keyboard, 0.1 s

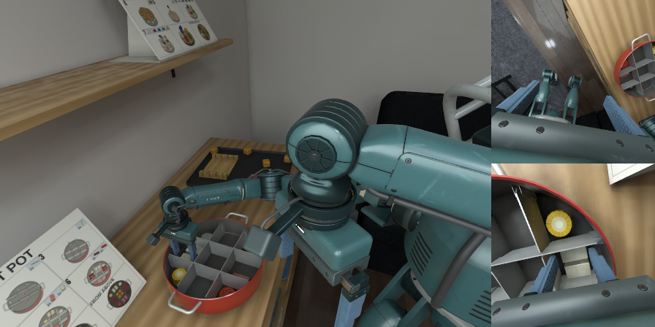R -228 661 574, 0 100 0, -92 0 39, 53. L 69 323 226, 0 100 0, -44 0 90, 110. Base. Camera 725, -3 52 85, 100 6 0

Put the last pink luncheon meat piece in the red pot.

R> d3 r12 w4
